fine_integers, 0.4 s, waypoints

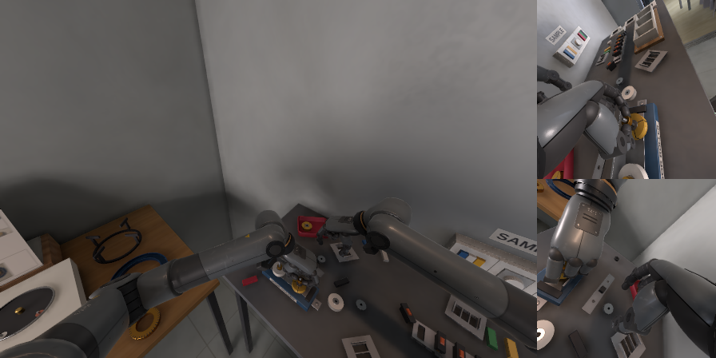R 542 -121 125, 2 0 -100, 56 83 0, 33, tips 17 12 123, 27 80 125, 6 44 75, -13 40 66. L 447 -30 61, 0 0 -100, 7 100 0, 3, tips 17 -31 107, 25 -58 109, 6 -43 66, -13 -41 59. Base. Camera 138 16 620, 83 15 -54, 18 -98 0
54190,-12118,12487,9208,29871,1,3299,1668,1234,12350,2653,7982,12536,560,4383,7480,-1310,4013,6646,44651,-3044,6113,1035,31366,-41,333,1679,-3100,10692,2497,-5820,10854,560,-4346,6643,-1334,-4107,5901,0,0,0

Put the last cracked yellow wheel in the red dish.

53953,-11929,12479,9208,29870,2,3281,1667,1208,12351,2599,8008,12536,560,4425,7390,-1316,4013,6657,44315,-1038,10357,1024,31369,-41,0,1824,-3344,10589,2500,-5501,10720,560,-4396,6538,-1322,-4123,5901,1,-1,1
